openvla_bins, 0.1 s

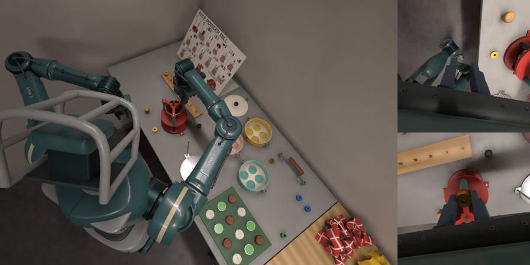R -72 -161 992, -8 43 90, 59 75 -30, 26. L -340 -74 933, -9 42 90, 95 -24 21, 25. Base. Camera 1020, 9 -43 -90

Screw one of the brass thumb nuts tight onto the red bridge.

128 128 128 125 145 164 39 128 128 128 128 128 128 58 128 128 128
